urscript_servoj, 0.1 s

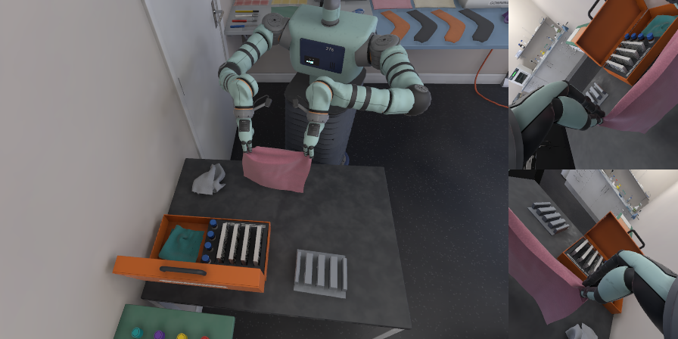R joints 83 28 -37 74 82 -101 56, 636 -43 254, 0 -1 -100, 92 40 0, 0, tips 12 29 105, 17 40 105, 5 39 105. L joints 90 54 -61 101 97 -114 116, 569 144 255, 0 0 -100, -97 -25 0, 0, tips 11 -36 104, 19 -40 105, 2 -41 105. Torso joints 242. Base. Camera 1157 338 1010, -48 -34 -80, -49 87 -8
servoj([1.4416, 0.4942, -0.6458, 1.2833, 1.4374, -1.7690, 0.9793]) # right
rq_move(255) # right
set_thumb([0.012, 0.029, 0.105]) # right
set_index([0.017, 0.040, 0.105]) # right
set_middle([0.005, 0.039, 0.105]) # right
servoj([1.5786, 0.9339, -1.0723, 1.7646, 1.6921, -1.9813, 2.0174]) # left
rq_move(255) # left
set_thumb([0.011, -0.036, 0.104]) # left
set_index([0.019, -0.040, 0.105]) # left
set_middle([0.002, -0.041, 0.105]) # left
set_torso([0.242])
set_base([0.000, 0.000, 0.0000])

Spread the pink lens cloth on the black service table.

servoj([1.4513, 0.4792, -0.6527, 1.2654, 1.4267, -1.7657, 0.9883]) # right
set_thumb([0.015, 0.052, 0.096]) # right
set_index([0.016, 0.026, 0.098]) # right
set_middle([0.005, 0.034, 0.101]) # right
servoj([1.5694, 0.9468, -1.0606, 1.7608, 1.6875, -1.9677, 1.9847]) # left
set_thumb([0.015, -0.057, 0.095]) # left
set_index([0.016, -0.026, 0.097]) # left
set_middle([0.004, -0.034, 0.102]) # left
set_base([0.000, 0.000, 0.0002])
